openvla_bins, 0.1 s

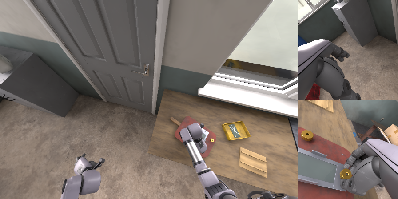R 354 341 832, 0 45 89, 59 72 -37, 18, tips 14 29 124, 22 63 125, 5 62 125, -12 43 56, -28 40 51. L -348 368 681, -5 35 94, 92 39 -10, 96, tips 15 12 123, 26 -105 124, 5 -106 125, -16 -106 122, -40 -102 103. Base. Head -15 63. Camera 952, 0 -45 -89

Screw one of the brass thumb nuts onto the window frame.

128 128 128 128 128 128 55 128 128 128 128 129 128 128 128 128 128 128 128 128 128 128 128 128 128 128 128 128 255 128 128 128 128 128 128 128 128 128 128 128 128 128 128 128 128 128 128 128 128
